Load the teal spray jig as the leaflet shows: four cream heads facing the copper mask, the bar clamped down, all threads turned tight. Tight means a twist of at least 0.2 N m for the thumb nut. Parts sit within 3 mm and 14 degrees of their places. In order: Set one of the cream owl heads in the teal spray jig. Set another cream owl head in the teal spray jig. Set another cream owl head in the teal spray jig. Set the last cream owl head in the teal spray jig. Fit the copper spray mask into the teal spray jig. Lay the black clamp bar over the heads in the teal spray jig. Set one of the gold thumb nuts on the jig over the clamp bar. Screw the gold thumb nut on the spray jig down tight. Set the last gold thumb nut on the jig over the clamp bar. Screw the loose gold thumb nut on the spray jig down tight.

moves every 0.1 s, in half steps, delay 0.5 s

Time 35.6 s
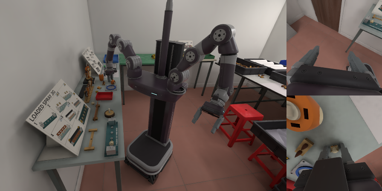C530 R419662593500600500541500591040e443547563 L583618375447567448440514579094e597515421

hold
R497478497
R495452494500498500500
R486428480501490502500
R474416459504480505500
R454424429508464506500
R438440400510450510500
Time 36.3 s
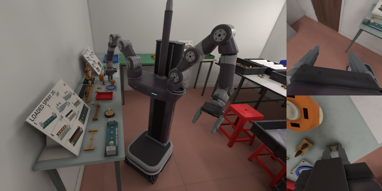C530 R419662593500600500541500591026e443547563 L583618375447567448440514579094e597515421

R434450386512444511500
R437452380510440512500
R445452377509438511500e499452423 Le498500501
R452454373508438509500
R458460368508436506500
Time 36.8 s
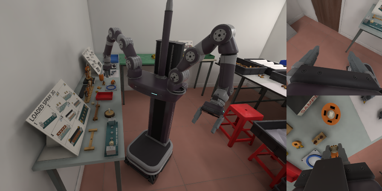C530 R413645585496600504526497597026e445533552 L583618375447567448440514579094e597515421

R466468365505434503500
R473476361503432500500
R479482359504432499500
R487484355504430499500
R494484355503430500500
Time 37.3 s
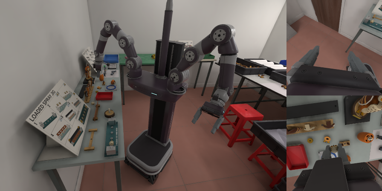C530 R398632553483598509473486595026e444519530 L583619375447567448440514579094e596515422

R504484357503430500500
R509486357503430500500
R518486358503430500500
R525488357503430500500
R532490360503430503500
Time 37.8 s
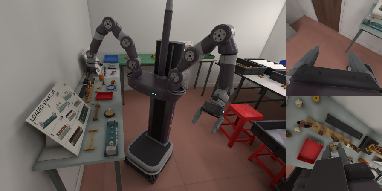C530 R391626516478598503423481560026e446514511 L583619375447567448440514579094e596515422

R539496362502432506500
R545502364501432507500
R554508367499434508500
R560516372498436507500
R567524374499436506500
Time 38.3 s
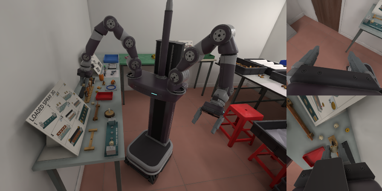C530 R395622479479598494402479501026e450513496 L583619375447567448440514579094e596515422

R574528379501438504500
R581530384504440502500
R588530390509440498500
R594530397512442495500
R599528403513444494500
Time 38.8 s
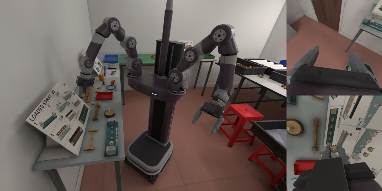C530 R408623443479596484421473445026e455515481 L583619374447567448440514579094e596515422

R604530409515444493500
R609528415518444493500
R608532424518448493500
R594542438513456494500
R574552454511466494500
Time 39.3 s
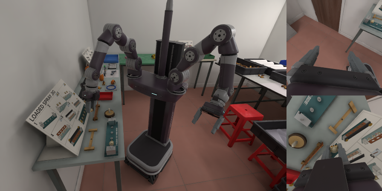C530 R429631413488598482463479410026e460523463 L583619374447567448440514579094e596515422

R545552476507480496500
R518542490502492499500
R504524499
hold
hold
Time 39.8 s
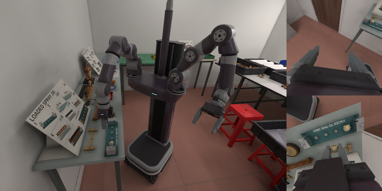C530 R457640391498600496508496400026e471537445 L583619374447567448440514579094e596515422

hold
hold
hold
R498498504
R499498506
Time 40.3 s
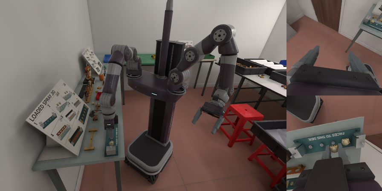C530 R463650388500600499517499402026e473546439 L583619374447567448440514579094e596515422

hold
hold
hold
hold
hold
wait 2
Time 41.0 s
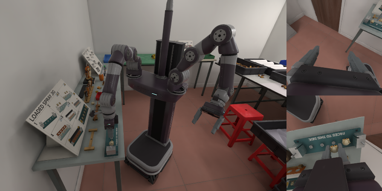C530 R463649388500600499517499402026e473545439 L583619374447567448440514579094e596515422

hold
R501508504502500499500
R501520507
R499524506
R501522504
R500518503
R500514503
R500510503
R500510503
hold
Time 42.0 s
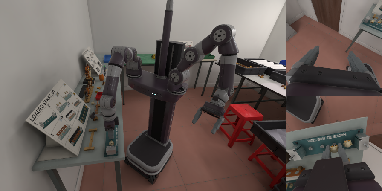C530 R463653388501600500517499402026e473548438 L583619374447567448440514579094e596515422

hold
R500500503500498500510
R500500503500498500508
hold
hold
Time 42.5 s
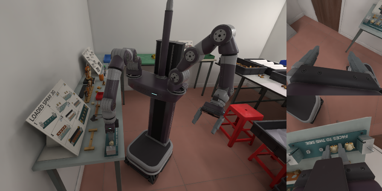C530 R463657389501600499517499402026e472551437 L583619374447567448440514579094e596515422

hold
hold
R498474501
R493450504496502501500
R472432516488506505500
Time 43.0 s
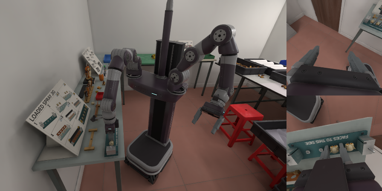C530 R463658389501600499518499402034e472551437 L583619374447567448440514579094e596515422

R447428531478510508500
R419442549468516511500
R397458567463522515503
R394468582472524513500
R400472593484526508500
R406474603494528505500
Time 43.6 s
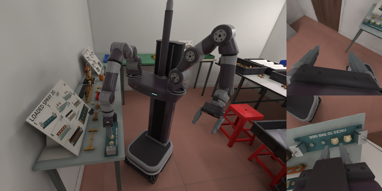C530 R459647390498600493515493401034e472543441 L583619374447567448440514579094e596515422

R413476611503528503500e463466556 Le498500501
R419480619506528501500
R426484627506528501503
R436488633507530499500
R446490638509530498500
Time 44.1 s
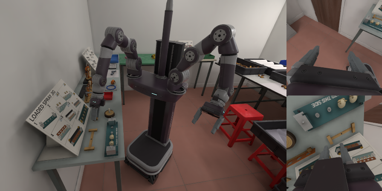C530 R435637408486594471499470405037e462526460 L583619374447567448440514579094e597515422

R458492644516532494500
R471498646525534490500
R481514637533532486500
R486532618534528488500
R487562578525518492500
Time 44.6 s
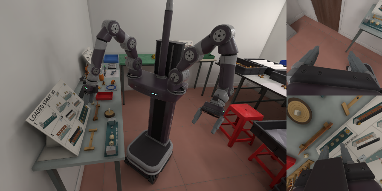C530 R414632442478595479472473408040e454518477 L583619374447567448440514579094e596515422

R486582540513508497500
R487574516
R491550508
R495524504
hold
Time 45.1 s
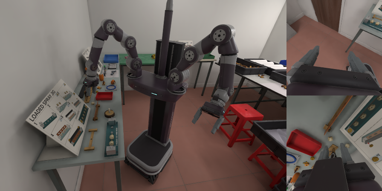C530 R408636476484599505446496416040e449518488 L583619375447567448440514579094e596515422

hold
hold
hold
hold
hold
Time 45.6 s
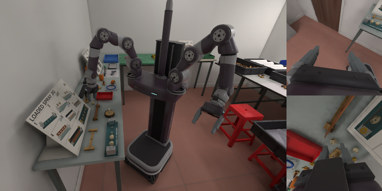C530 R406650479486599509445500417040e439529486 L583619374447567448440514579094e596515422

R498514504
R498528507
R495536507
R494538505500500500500
R495534504
R497524503
R500512503
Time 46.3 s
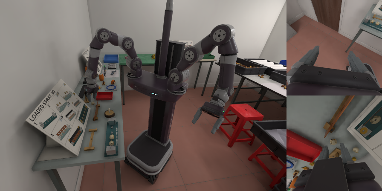C530 R406651479485598509445500417040e438531485 L583619374447567448440514579094e596515422

hold
hold
hold
R498500501500500500460
hold
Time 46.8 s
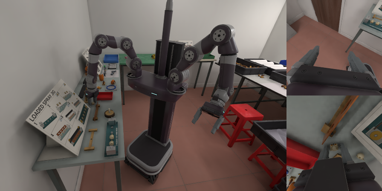C530 R405661480486599509445500417040e435539485 L583619374447567448440514579094e596515422

hold
R501498502
hold
hold
hold
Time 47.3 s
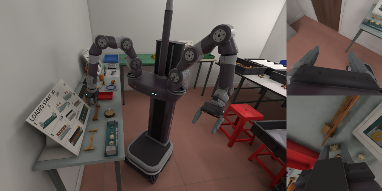C530 R405661481485598509445500417028e435539485 L583619374447567448440514579094e596515422

R502476499
R504452492498498501500
R508426475494494499500
R513410453490488498500
R516416419483480498500
R522436388476472502500
R531458371477468506500
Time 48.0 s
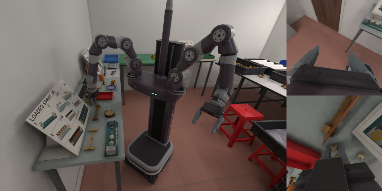C530 R405660480485598509445500417026e436538485 L583619374447567448440514579094e596515422

R541476367482466507500
R555488369485466507500
R566494373488466505500
R575498378490468503500
R586500385488468502500
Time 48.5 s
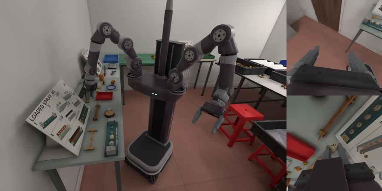C530 R408639463484599496457489410026e444520482 L583619375447567448440514579094e596515422

R595504392493468501500
R603506399498470501500
R611510411515472503500
R611518427532474504500
R593532446536480506500
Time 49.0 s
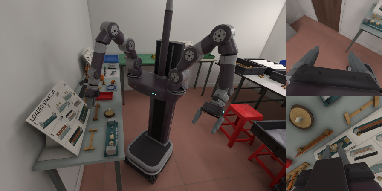C530 R423636430482596480486477404026e455520469 L583619374447567448440514579094e596515422

R573544463534486506500
R542546481521492503500
R516540494
R503522500500498500500
hold
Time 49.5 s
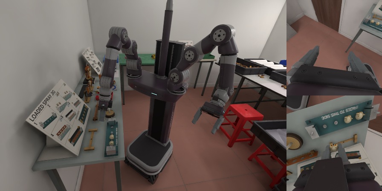C530 R449639405484598485513487402026e471527453 L583619374447567448440514579094e596515422

R501498502
hold
hold
hold
hold
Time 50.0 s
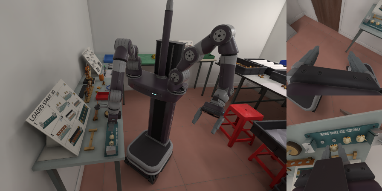C530 R460649400482598501520504402026e477538442 L583619374447567448440514579094e596515422

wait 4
R498508504493504498500
R499518506490508498500
R501522504492506499500
R500520503
R500516503
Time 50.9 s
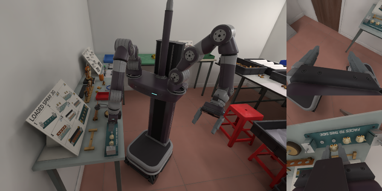C530 R460649399482598500520504402026e477538442 L583619374447567448440514579094e596515422

R500514503
R500512503
R500510503
R500506503
hold
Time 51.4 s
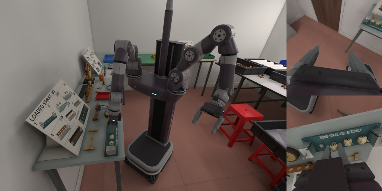C530 R460654400482598496516499401026e477540442 L583619374447567448440514579094e596515422

hold
R500500503500500500510
R500500503500500500508
hold
hold
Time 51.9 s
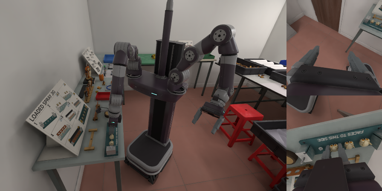C530 R460657400482598496516499401026e476542441 L583619374447567448440514579094e596515422

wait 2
R501476504
R501450507497502500500
R488426523489508496500
R470416543480516491500
R447420565471526490500
